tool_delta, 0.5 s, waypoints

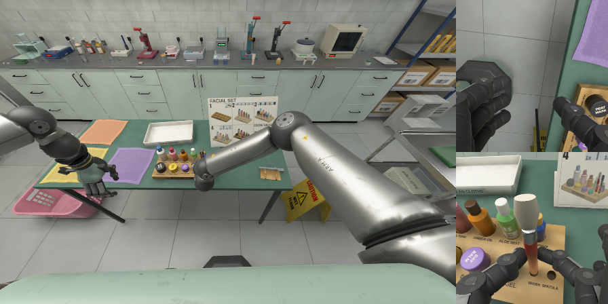R -129 632 465, -19 56 80, 97 0 23, 8, tips 0 -13 144, 23 80 145, 0 12 146, -23 80 145. L -458 543 284, 1 100 0, -3 0 100, 48, tips 0 34 145, 23 -32 146, 0 -32 147, -23 -32 147. Base. Camera 746, 0 77 64, 100 0 0

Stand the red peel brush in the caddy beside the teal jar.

R491499506500501500492t500510496i500500500m500485494r500500500 L500500500500500500499t500500500i500500500m500500500r500500500 B500500500
